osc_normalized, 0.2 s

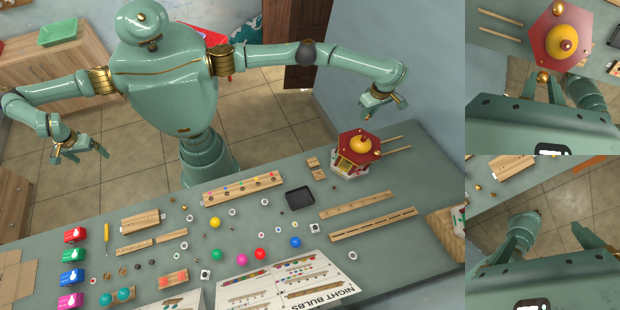R 337 -319 309, -1 0 -100, 0 -100 0, 110. L 308 763 261, 0 0 -100, 23 -97 0, 23. Base. Camera 858 261 1042, -51 -4 -86, 11 99 -11

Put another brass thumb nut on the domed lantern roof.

[0.000, 0.000, 0.000, 0.000, 0.000, 0.000, -1.00, 0.008, 0.015, -0.117, 0.000, 0.000, 0.000, 1.00, 0.000, 0.003, -0.001]
